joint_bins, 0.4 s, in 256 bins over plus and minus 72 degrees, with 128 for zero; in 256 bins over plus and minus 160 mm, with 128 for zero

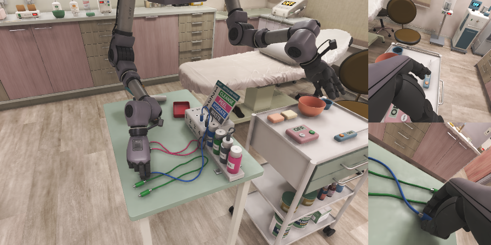R joints -8 16 79 -8 -39 39, 407 -437 16, 0 -2 -100, 88 -47 0, 12, tips 14 33 124, 22 59 126, 5 59 125, -12 42 56, -28 39 51. L joints 34 -11 74 137 79 -60, 695 177 262, 70 -7 -71, 15 -96 25, 96, tips 15 12 123, 26 -105 124, 5 -106 125, -16 -106 122, -40 -102 103. Torso joints 584. Base. Camera 947 -662 623, -67 49 -57, 59 81 0

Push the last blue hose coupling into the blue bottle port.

128 128 128 128 128 128 56 128 122 128 129 134 128 128 134 128 128 127 131 128 127 130 128 128 128 128 128 128 255 128 128 128 128 128 128 128 128 128 128 128 128 128 128 128 128 128 128 128
